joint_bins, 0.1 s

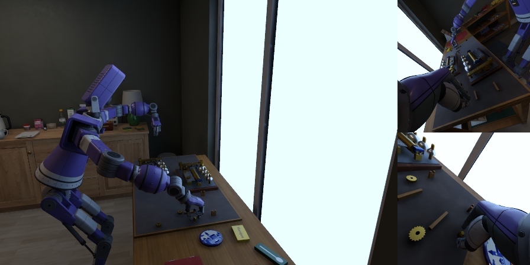R joints 95 66 -90 63 107 -32 -24, 571 -482 33, 0 0 -100, 99 16 0, 14, tips 15 27 124, 15 67 126, 7 44 74, -10 40 66. L joints 121 73 -95 68 128 -86 -87, 473 432 205, 0 0 -100, -17 99 0, 0, tips 15 -41 124, 23 -50 125, 6 -50 125, -10 -41 61. Torso joints 416. Base. Camera 317 -1503 748, 25 93 -27, 97 -26 0

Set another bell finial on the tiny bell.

128 128 128 128 128 128 128 19 128 128 128 128 127 128 128 128 128 128 128 128 128 128 128 128 128 128 128 0 128 128 128 128 128 128 128 128 128 128 128 128 128 128 128 128
